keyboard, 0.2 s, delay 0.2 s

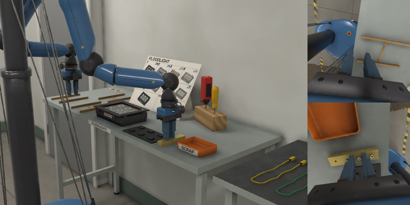R 64 522 1447, 1 100 -1, -77 0 -64, 21. L -430 459 1932, 0 100 0, 78 0 63, 28. Base. Camera 557, 0 26 97, 100 0 0

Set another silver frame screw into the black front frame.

R> x21
